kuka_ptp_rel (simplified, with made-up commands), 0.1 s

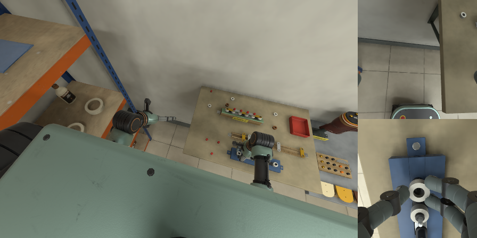R joints -6 5 95 5 -89 0, 384 -267 906, 0 0 -100, 100 0 0, 15, tips 0 -17 146, 12 16 147, -12 15 147. L joints -28 4 138 12 -72 96, 394 205 1095, 60 -17 -78, -2 -98 20, 126, tips 0 75 145, 12 -74 147, -12 -74 147. Torso joints 945. Base. Camera 113 19 1687, 44 13 -89, 29 -96 0

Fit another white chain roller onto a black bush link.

R: GRIP(0.6)
R: SET_thumb({thumb_x 0.0, thumb_y 1.1, thumb_z 0.0})
R: SET_index({index_x 0.0, index_y -0.3, index_z -1.0})
R: SET_middle({middle_x 0.0, middle_y -1.0, middle_z 0.0})
